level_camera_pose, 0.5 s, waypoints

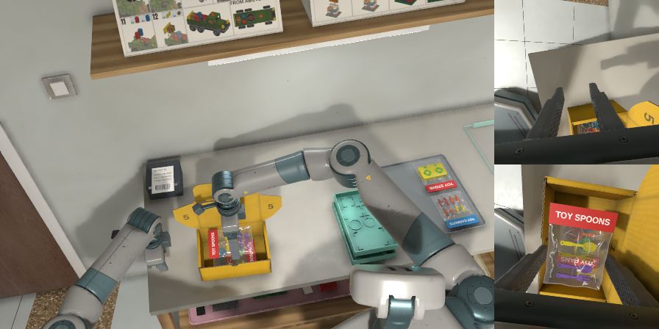R -140 1365 895, 0 100 0, -10 0 100, 100. L -345 1326 815, -4 98 20, -16 -21 97, 44. Base. Camera 1473, -6 75 66, 100 7 0
R465841474500600500490500600100 L414832454496598520484479597044 B500500500

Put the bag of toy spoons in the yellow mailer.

R465860476500600500490500600094
